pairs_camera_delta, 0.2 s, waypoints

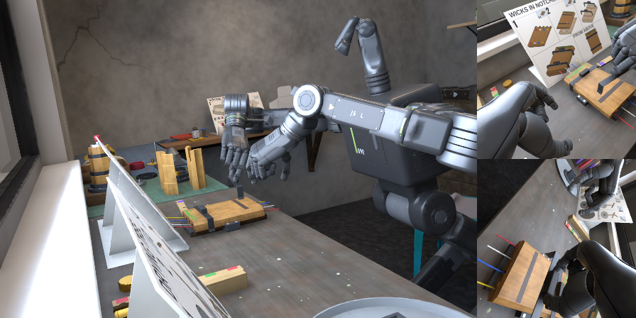R -12 47 1213, -22 97 12, 20 16 -97, 22, tips 14 20 124, 16 69 125, 6 45 62, -10 43 56, -22 42 50. L 72 44 1013, 10 81 58, 99 -12 0, 35, tips 15 -12 124, 15 -82 126, 6 -43 74, -10 -40 66, -22 -39 59. Base. Camera 390, -12 -98 -18

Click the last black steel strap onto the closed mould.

R: position x=+7 y=+6 z=-12 rotation rx=-1.1 ry=-8.0 rz=-1.7 grip=-15 thumb thumb_x=+3 thumb_y=+21 thumb_z=-5 index index_x=+2 index_y=-20 index_z=-6 middle middle_x=+0 middle_y=+0 middle_z=+0 ring ring_x=+0 ring_y=-1 ring_z=+0 little little_x=+0 little_y=+0 little_z=+0 | L: position x=+0 y=+0 z=+0 grip=+1 thumb thumb_x=+0 thumb_y=+0 thumb_z=+0 index index_x=+0 index_y=+0 index_z=+0 middle middle_x=+0 middle_y=+0 middle_z=+0 ring ring_x=+0 ring_y=-1 ring_z=-1 little little_x=+0 little_y=+0 little_z=+0 | base forward=+0 left=+0 turn_left=+0.0
